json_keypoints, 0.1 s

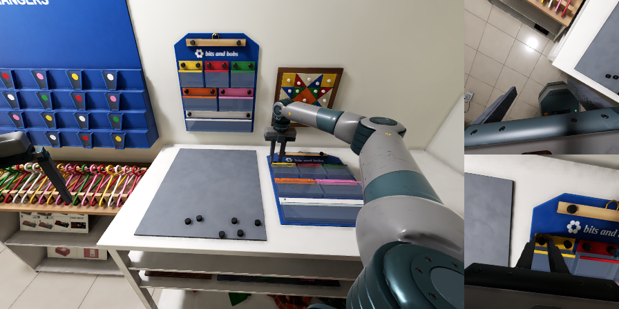R 606 -643 831, 0 0 -100, -61 -79 0, 29. L 608 155 1018, 0 0 -100, 0 -100 0, 128. Base. Head -35 33. Camera 129 -53 1342, 69 -48 -55, -57 -82 0
{"right": {"points": [606.0, -642.9, 950.5, 620.6, -623.4, 830.5, 590.8, -662.2, 830.5]}, "left": {"points": [608.2, 155.3, 1138.3, 608.1, 81.5, 1018.2, 607.9, 229.5, 1018.4]}, "base": [0.0, 0.0, 0.000], "head": [-0.611, 0.575]}

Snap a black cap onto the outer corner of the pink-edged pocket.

{"right": {"points": [598.0, -623.3, 979.2, 612.6, -603.8, 859.2, 582.9, -642.6, 859.2]}, "left": {"points": [608.4, 155.3, 1138.1, 608.1, 81.5, 1018.0, 607.9, 229.5, 1018.2]}, "base": [-0.1, 0.0, 0.000], "head": [-0.609, 0.576]}
